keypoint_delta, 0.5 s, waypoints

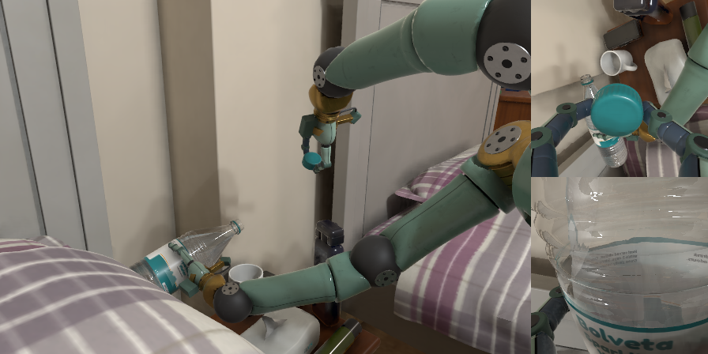R -175 410 711, -69 -6 72, 13 97 21, 77, tips 0 -30 99, 0 58 89. L 77 195 652, -12 87 48, 38 49 -78, 24, tips 0 16 96, 0 -19 96. Camera 605, 0 32 95, 100 0 0

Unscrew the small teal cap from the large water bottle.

R500496501508508505493481493t500535487i500423487 L500500500495492511506507489t500472483i500539472
